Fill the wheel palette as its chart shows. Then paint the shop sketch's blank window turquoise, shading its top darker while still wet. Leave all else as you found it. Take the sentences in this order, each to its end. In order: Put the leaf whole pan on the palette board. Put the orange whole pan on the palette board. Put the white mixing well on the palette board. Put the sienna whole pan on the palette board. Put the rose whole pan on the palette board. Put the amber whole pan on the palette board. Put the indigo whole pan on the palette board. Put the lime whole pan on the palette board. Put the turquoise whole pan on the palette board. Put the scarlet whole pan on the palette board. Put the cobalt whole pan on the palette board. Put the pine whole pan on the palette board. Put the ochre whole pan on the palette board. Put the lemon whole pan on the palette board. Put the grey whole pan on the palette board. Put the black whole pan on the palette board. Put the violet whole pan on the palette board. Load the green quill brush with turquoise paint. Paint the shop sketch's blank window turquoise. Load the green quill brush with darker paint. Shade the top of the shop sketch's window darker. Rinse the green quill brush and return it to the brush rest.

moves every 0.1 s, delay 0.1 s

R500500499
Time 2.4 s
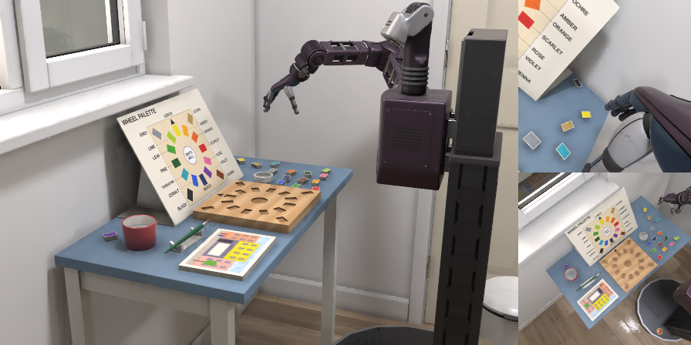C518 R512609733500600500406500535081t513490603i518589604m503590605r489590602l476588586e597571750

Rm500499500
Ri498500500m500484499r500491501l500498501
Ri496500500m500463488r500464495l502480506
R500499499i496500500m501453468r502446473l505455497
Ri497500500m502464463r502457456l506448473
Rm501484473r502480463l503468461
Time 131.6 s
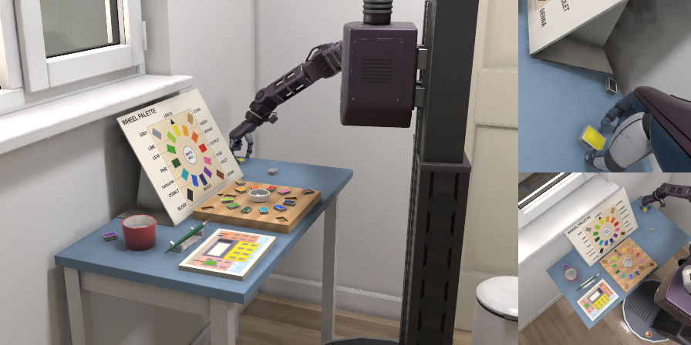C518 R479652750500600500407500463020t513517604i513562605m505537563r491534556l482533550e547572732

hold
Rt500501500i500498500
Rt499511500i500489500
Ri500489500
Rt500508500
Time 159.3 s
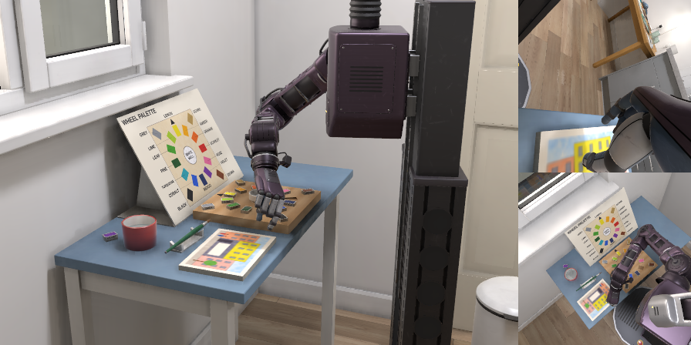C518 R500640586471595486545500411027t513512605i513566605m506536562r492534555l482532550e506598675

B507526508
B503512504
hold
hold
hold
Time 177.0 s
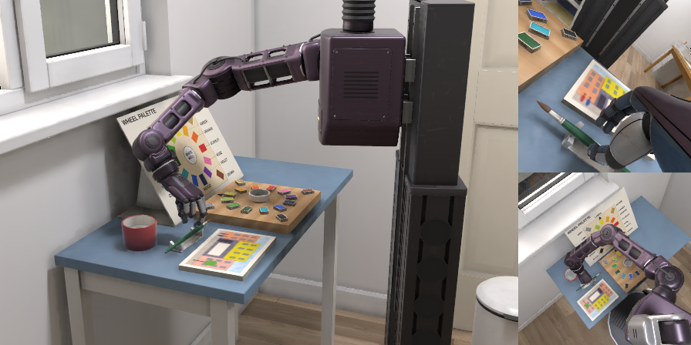C518 R456645597502600502590499456022t513522604i520557606m505557606r492534556l482533550e473569644

hold
hold
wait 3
R502507498
R502514497
R502517498
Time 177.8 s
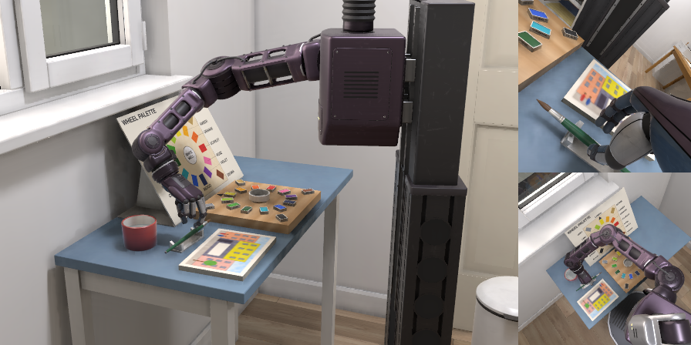C518 R457645597501600502590500457022t513522604i520557606m505557606r492534556l482533550e474569644

R501514499
R501508499
hold
R501500499
Rt500504501i500494500m500494500
hold
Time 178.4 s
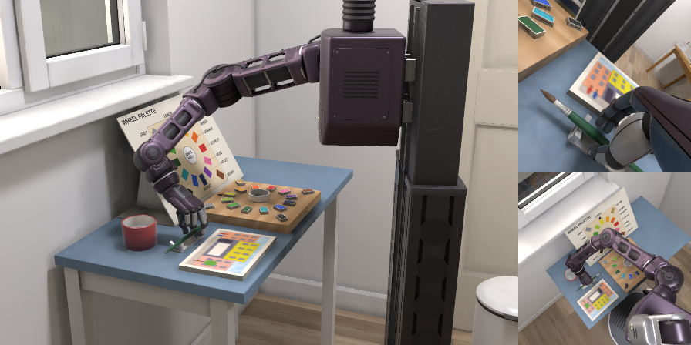C518 R457651597501600502590500457022t513522604i520557606m505557606r492534556l482533550e474573642

Rt500505500i500494499m500494499
Rt500506500i500494500m500494500
Rt500506500i500495500m500495500
Rt500502500i500499500m500499500
Rt501508497i499498498m500498498r500500499l500500499
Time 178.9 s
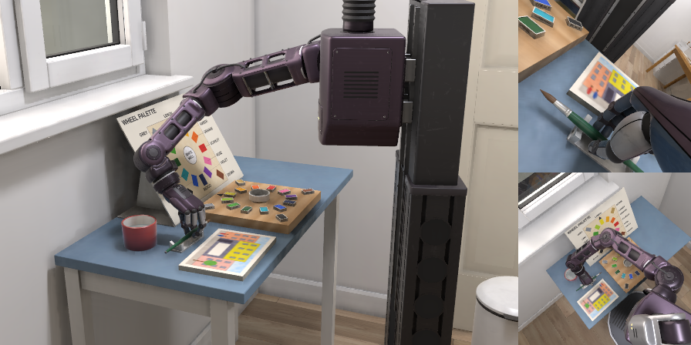C518 R457651597501600502590500457010t513526606i520550606m505549606r492534556l482533550e474573642

Rt501514495i499495498m500495497r500500497l501500498
Rt502517493i499493497m500493496
Rt501515494l501500498
Rt501515495i498491497m499492497r500500498l500500498
Rm499492497r500500498
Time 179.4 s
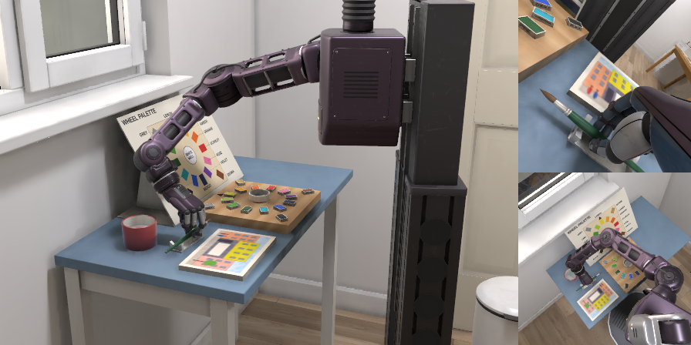C518 R457651597501600502590500457008t513528604i520550605m506549605r492534553l483533548e474573642

Rr500500498l500500498
hold
Rt502516495r500500498l501501498
Re502506501
Re503509502
R501496499i499493497r500501498l500500498
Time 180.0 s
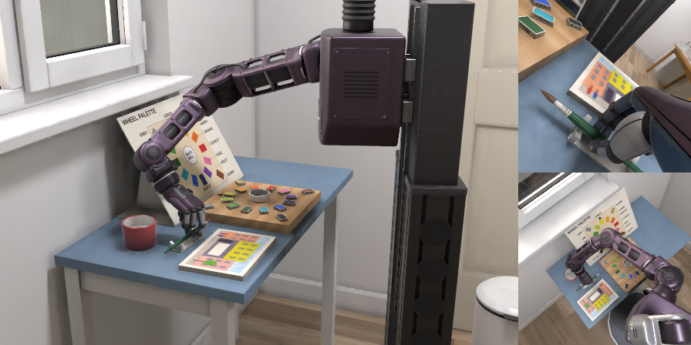C518 R457651597501600502590500457008t513528605i519549605m505549605r492534550l483534545e474574642

R500488499
R500483499
R499484499500501500500
R495486500497505502500r499501499l500501500
R490485500493513504500
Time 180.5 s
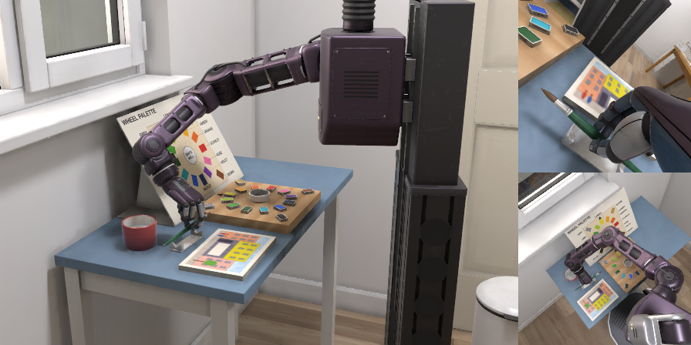C518 R457646597501600502590500456008t513528605i520549605m505549605r492534548l482534543e475573644

R485483501490520506500
R482483501489522508500
R480484500489522510500
R479484499490523510500
R479485499491522511500
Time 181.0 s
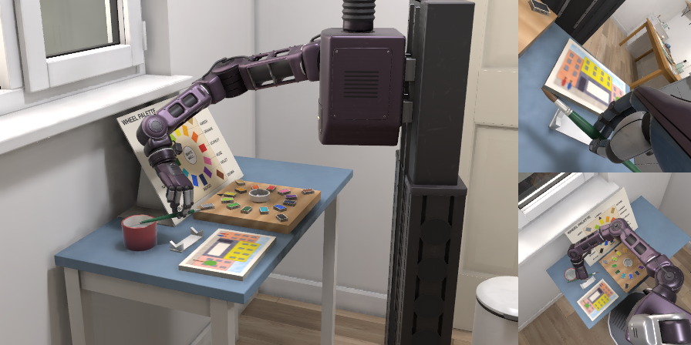C518 R448638597488599488573500431008t513528605i520549605m505549605r491535548l482535543e479570656

R479486500492522512500
R478486499493522512500
R478487499494523513500e509491515
R478487498495523513500
R478488499495523514500
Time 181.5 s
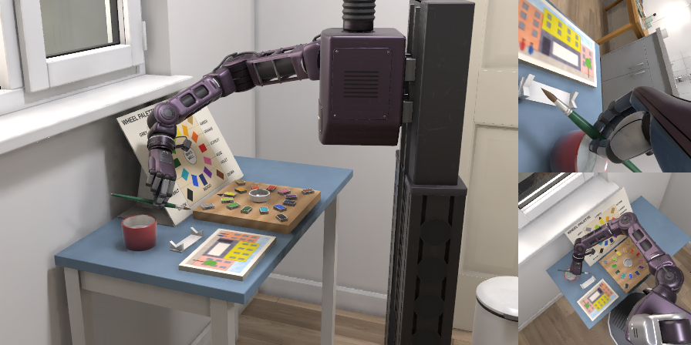C518 R438632596467593484545500411008t513528605i520549605m505549605r491535548l482535543e485568666

R480489498497521513500
R482490498498518512500
R484490496499516511500e498493499
R484490496499516511500
R481490497500519513500
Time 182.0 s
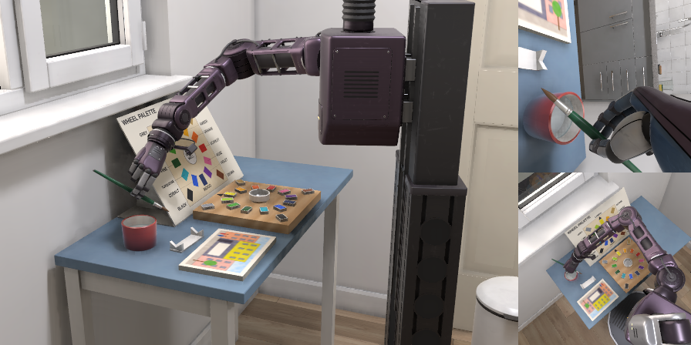C518 R426626596442581496508501400008t513528605i520549605m505549605r491535548l482535543e485561667

R479490498501522514500
R480491498502524515500
R484493498503522514500
R489495498503518511500
R494497499503512508500
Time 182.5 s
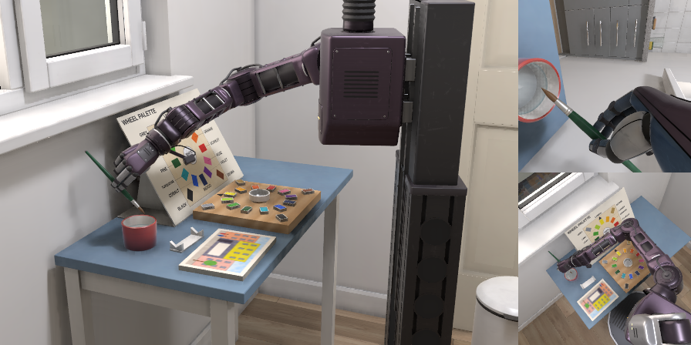C518 R416621595428567520473500404008t513528605i520549605m505549605r491535548l482535543e488580664

R498498499502506504500
hold
hold
R502502499
R505514498
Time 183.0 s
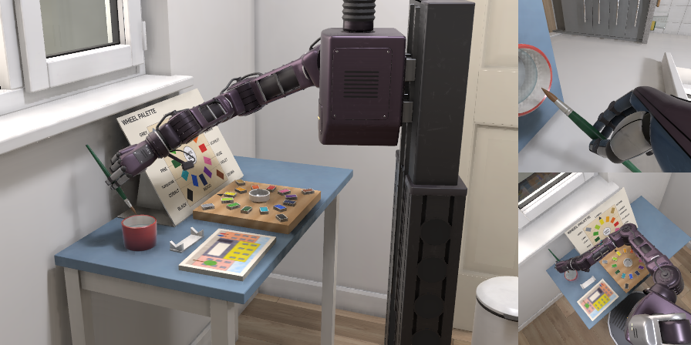C518 R414620595427562529463500407008t513528605i520549605m505549605r491535548l482535543e488584661

R509528497
R512535497
R513533497
R508521495
R502507493
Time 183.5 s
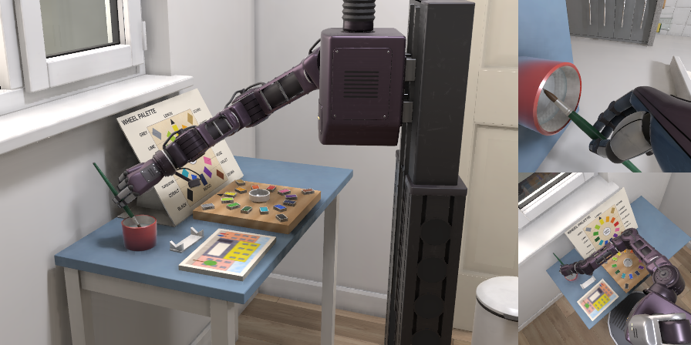C518 R418632595427562529463500407008t513528605i520549605m505549605r491535548l482535543e492592660

R495489497
R492475503e491482506
R489464507e489474509
R491462507e490474509
R504473507e499482513
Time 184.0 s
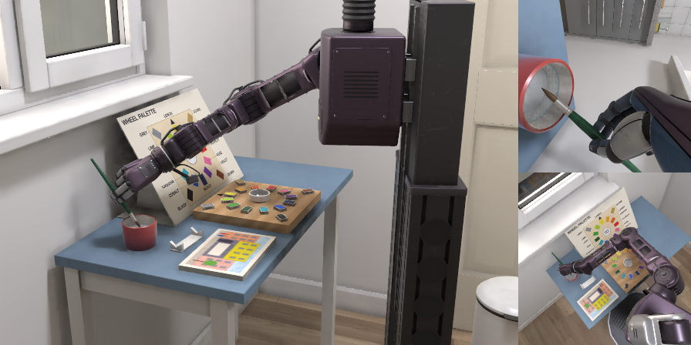C518 R416627595427561529463500407008t513528605i520549605m505549605r491535548l482535543e490588660

R522489509500499499500
R538500514499495498500
R547505517499491496500
R552508518499489495500
R552509518499489495500
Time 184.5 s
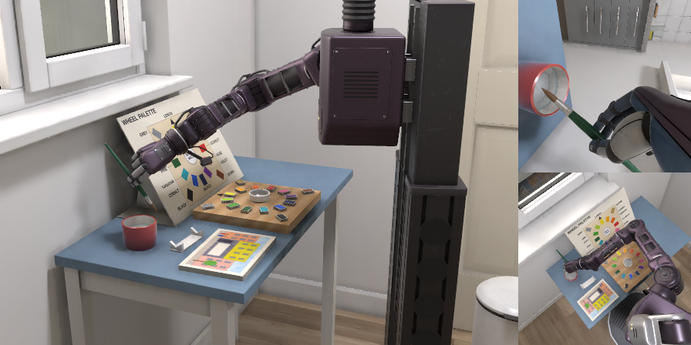C518 R425620600427563526467500406008t513528605i520549605m505549605r491535548l482535543e496583671

R552509518498489495500
R552510518499489494500t501516494i499494498r500501499
R551510518499489494500
R552510519499488494500
R552510519499488495500
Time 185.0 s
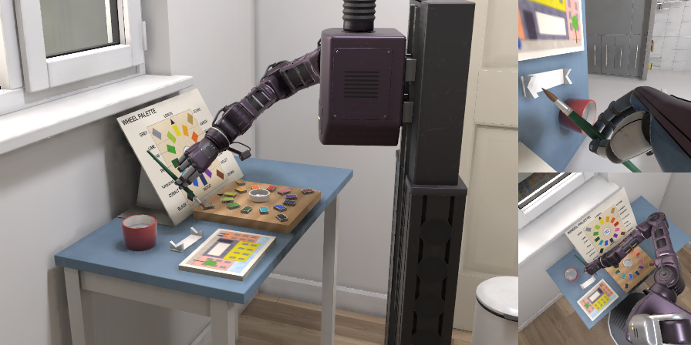C518 R453626610430570509487500401008t513528605i520549605m505549605r491536547l482535543e514577686

R552510518500488494500
R549510517500488494500
R544509515500489494500
R534508512500490495500
R523507508500492496500
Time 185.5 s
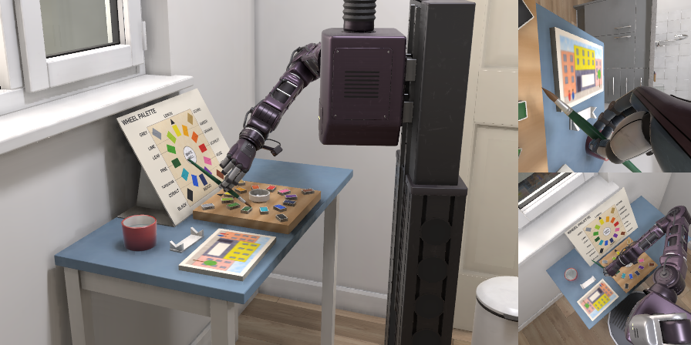C518 R477630619436576496507500400008t513528605i520549605m505549605r491536547l482535543e533566695

R508510504
R498514501
R494511505
R496505510
R499500503
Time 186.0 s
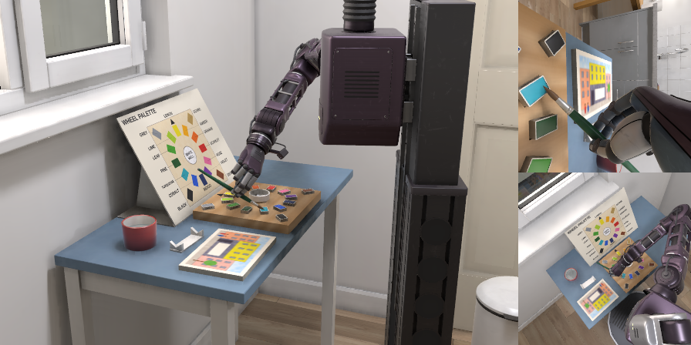C518 R482635622439579491514500401008t513528605i520550605m505549605r491536547l482535543e534564696

R501500492
R500500496
R499500505
R500500502
R502499491t500515495m499492496
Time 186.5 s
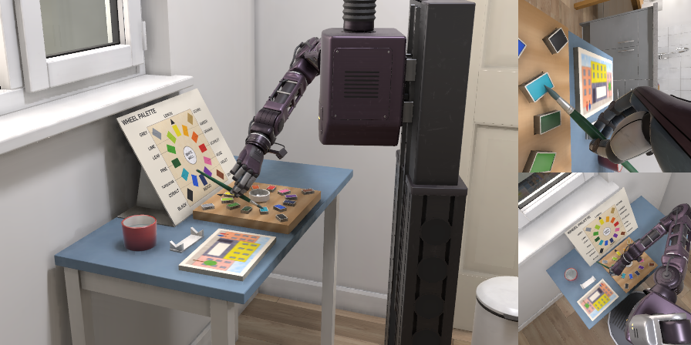C518 R481635624439579491514500401008t513528605i520550605m505549605r491536547l482535543e534563696

R504493489
R504488493
R500489493
R494494487500502500500
R487500477501506500500
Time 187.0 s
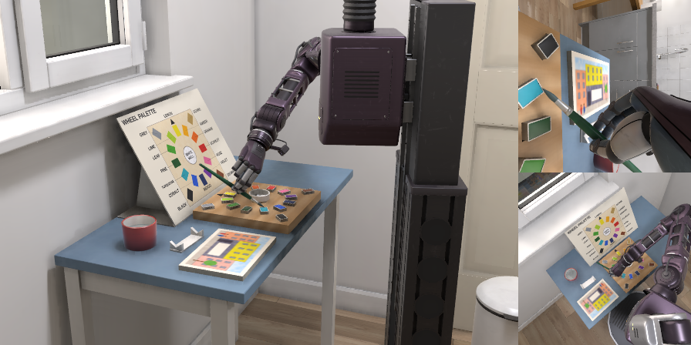C518 R483632621439579491514500401008t512528605i520550605m505549605r491536547l482535543e535563696

R482504469501511500500
R479505464500515500500e468539483
R477506463499516501500
R477506464499516501500
R479507465500515501500
